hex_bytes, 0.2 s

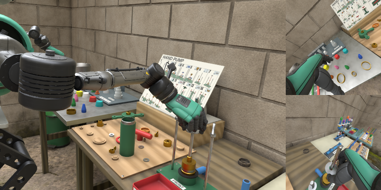R 177 305 712, 25 92 32, 85 -6 -52, 24, tips 15 20 125, 15 74 126, 6 44 68, -10 41 61, -21 40 55. L -440 259 1294, 0 100 0, -81 0 -59, 96, tips 15 12 123, 21 -106 124, 4 -106 125, -12 -107 122, -28 -104 102. Camera 501, 2 27 96, 100 -6 0

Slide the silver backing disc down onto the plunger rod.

7557E698B800800800E62800800800800800800800800800800800800800800800800800800800800800000800800800800800800800800800800800800800800800
